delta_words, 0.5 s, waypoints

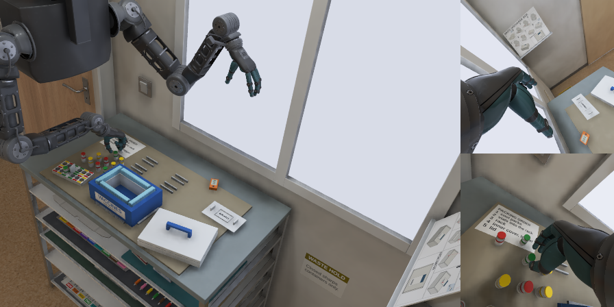R -389 1196 1538, 0 100 1, 72 0 69, 28, tips 15 26 124, 24 68 125, 6 68 125, -10 40 66. L 115 745 1380, 0 100 0, -77 0 63, 96, tips 15 12 123, 21 -106 124, 4 -106 125, -13 -107 122. Base. Camera 1270, 6 60 79, 99 -11 0

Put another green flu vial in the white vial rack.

R left 1 down 17 tipaway 0 close 18t500509500i500489500m500490500r500500499 L right 0 B500500500
